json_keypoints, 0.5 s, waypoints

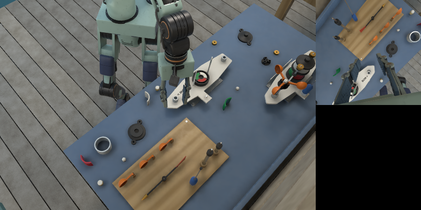R 497 303 246, 20 7 -98, 33 -94 0, 54. Base. Camera 926 315 1004, -46 -8 -88, -17 99 0
{"arm": {"points": [473.2, 294.3, 363.3, 484.6, 337.7, 246.1, 509.2, 268.1, 245.9]}, "base": [0.0, 0.0, 0.000]}

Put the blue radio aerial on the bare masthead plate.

{"arm": {"points": [602.8, 345.9, 245.2, 619.9, 402.6, 134.4, 660.9, 341.1, 134.0]}}
